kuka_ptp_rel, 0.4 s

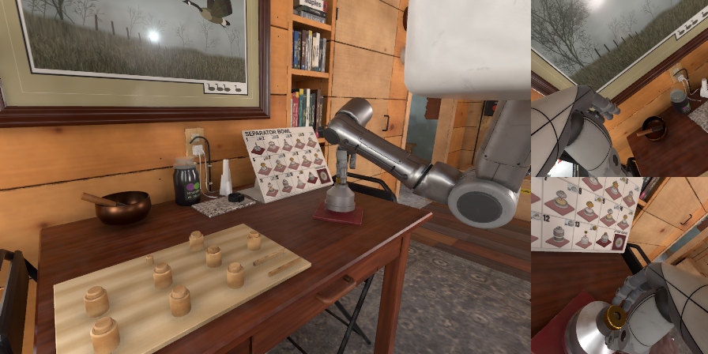R joints 6 15 -6 113 -17 -98 56, 523 -399 129, -1 -1 -100, 61 -79 0, 38, tips 14 24 134, 26 78 135, 7 78 135, -11 45 64. L joints 81 56 -39 113 70 -105 64, 646 193 604, 0 0 -100, -100 0 0, 104, tips 9 10 133, 25 -112 135, 7 -113 135, -11 -113 131. Torso joints 817. Camera 25 315 351, 76 -60 -25, -62 -79 0

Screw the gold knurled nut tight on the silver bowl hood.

R: PTP_REL {A1 -5.67, A2 15.08, A3 1.76, A4 5.10, A5 34.11, A6 17.98, A7 -31.31}
R: GRIP(38.0)
R: SET_index({index_x -0.7, index_y -1.1, index_z 0.0})
R: SET_ring({ring_x 0.0, ring_y -0.5, ring_z 3.3})
